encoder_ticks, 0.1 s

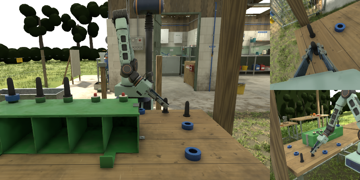R joints 6 27 16 131 78 43 32, 396 264 62, 4 76 -65, 100 -6 0, 19. Torso joints 249. Base. Camera 1346 255 350, -96 -16 -21, -16 99 -1
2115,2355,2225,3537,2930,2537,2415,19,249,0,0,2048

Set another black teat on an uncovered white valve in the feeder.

2148,2285,2196,3539,2919,2557,2498,18,249,0,0,2048
